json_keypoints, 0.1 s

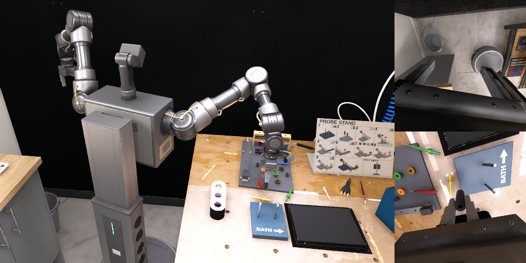R 161 -627 178, 1 0 -100, -96 -29 -1, 21. L 309 576 344, 0 0 -100, 0 -100 0, 110. Base. Camera -1000 -755 1083, 79 32 -51, 39 -92 2
{"right": {"points": [159.5, -627.6, 297.6, 180.3, -621.6, 177.8, 140.9, -633.4, 177.4]}, "left": {"points": [308.6, 576.0, 463.9, 308.6, 511.0, 343.9, 308.6, 641.0, 343.9]}, "base": [0.0, 0.0, 0.000]}

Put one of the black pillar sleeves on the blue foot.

{"right": {"points": [106.6, -629.8, 307.5, 124.7, -623.8, 187.5, 88.8, -634.9, 187.5]}, "left": {"points": [308.4, 575.9, 464.0, 308.4, 510.9, 344.0, 308.4, 640.9, 344.0]}}
